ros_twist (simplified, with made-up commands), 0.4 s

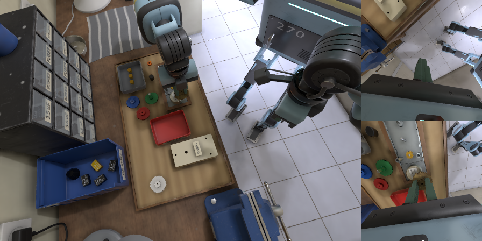R 463 -241 978, 2 1 -100, -80 61 -1, 18. L 422 54 1087, 1 1 -100, -100 -4 -1, 0. Base. Camera 682 -5 1532, -22 -28 -93, -61 79 -9

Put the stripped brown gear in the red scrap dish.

right_twist: {linear: {x: 0.000, y: 0.000, z: 0.000}, angular: {x: 0.00, y: 0.00, z: 0.00}}
right_gripper: {position: 0.013}
left_twist: {linear: {x: 0.000, y: 0.000, z: 0.000}, angular: {x: 0.00, y: 0.00, z: 0.00}}
left_gripper: {position: 0.000}
cmd_vel: {linear: {x: 0.229, y: 0.065}, angular: {z: 0.004}}
